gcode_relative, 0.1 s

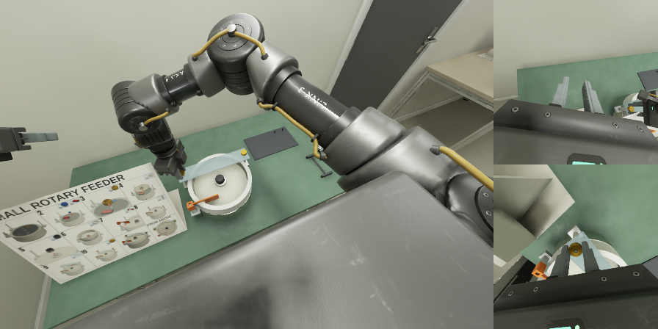R 486 67 973, 0 0 -100, 89 -45 0, 24. L 589 329 1168, 67 -28 -68, -39 -92 0, 27. Base. Camera 116 -28 1476, 51 -22 -83, -40 -92 0

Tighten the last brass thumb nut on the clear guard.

T1 G91 G1 X0.0 Y0.0 Z0.0 A0.0 B0.0 C-6.1 S0.4
